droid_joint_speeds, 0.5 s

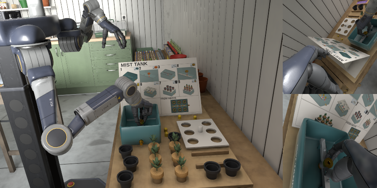R joints 55 41 -80 104 57 -73 -24, 435 -90 67, 0 0 -100, 48 88 0, 22, tips 15 29 124, 24 66 125, 7 65 125, -10 40 58, -21 40 53. L joints 87 94 -36 130 114 -93 29, 300 227 361, 0 0 -100, -92 40 0, 96, tips 15 12 123, 21 -106 124, 4 -106 125, -13 -107 122, -28 -104 102. Torso joints 561. Base. Camera 477 -1002 560, -3 93 -37, 100 1 -6

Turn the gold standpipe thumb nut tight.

[-0.05, -0.48, -0.09, 0.34, -1.36, -0.25, 1.45, 0.93, 0.000, 0.000, 0.000, 0.000, 0.000, 0.000, 0.000, 0.000, 0.000, -0.001, 0.003, -0.002, -0.001, 0.002, -0.003, 0.00, 0.00, 0.00, 0.00, 0.00, 0.00, 0.00, 0.00, 0.000, 0.000, 0.000, 0.000, 0.000, 0.000, 0.000, 0.000, 0.000, 0.000, 0.000, 0.000, 0.000, 0.000, 0.000, 0.000, 0.000, 0.000, 0.000]
